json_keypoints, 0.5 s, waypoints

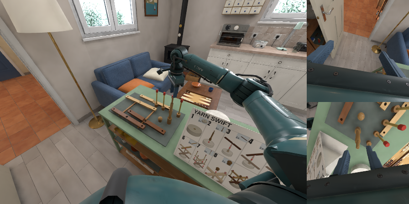R 549 -266 281, 0 -1 -100, 100 -8 0, 40. L 280 443 555, 63 59 -50, 68 -73 0, 110. Base. Head -16 40. Camera 111 -23 623, 74 -21 -64, -27 -96 0
{"right": {"points": [549.4, -264.7, 401.0, 519.2, -263.4, 281.1, 579.0, -268.0, 281.0]}, "left": {"points": [204.0, 372.4, 614.7, 324.4, 395.7, 554.9, 235.9, 491.0, 555.2]}, "base": [0.0, 0.0, 0.000], "head": [-0.272, 0.699]}

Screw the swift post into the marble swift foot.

{"right": {"points": [548.9, -265.1, 306.0, 518.6, -263.8, 186.1, 578.4, -268.4, 186.0]}, "head": [-0.270, 0.697]}
